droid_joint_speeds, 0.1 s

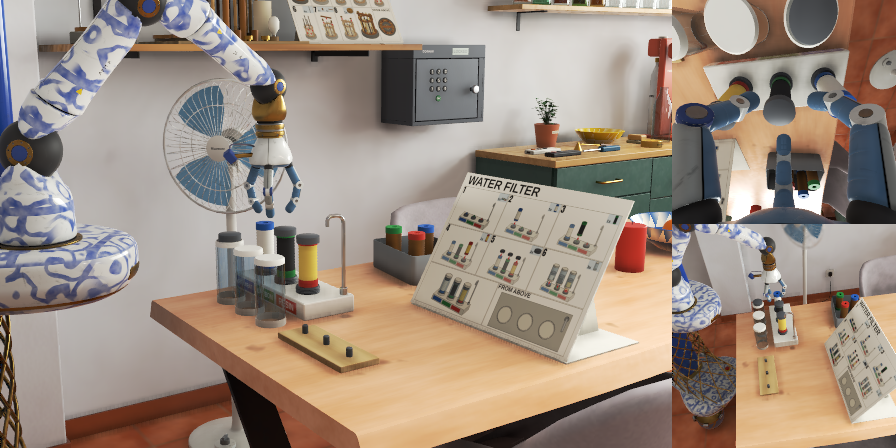R joints -1 33 37 101 -25 54 -41, 473 223 198, 1 0 -100, 1 100 0, 57, tips 0 -37 146, 31 18 146, -32 18 146. Torso joints 545. Base. Camera 671 -1497 519, -4 98 -20, 100 4 0

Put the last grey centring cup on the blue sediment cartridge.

[0.13, -0.37, 0.13, 0.68, 0.12, -0.33, 0.01, 0.60, 0.000, 0.000, 0.000, 0.000, 0.000, 0.000, 0.000, 0.000, 0.000, 0.000, 0.000, 0.000, 0.00]
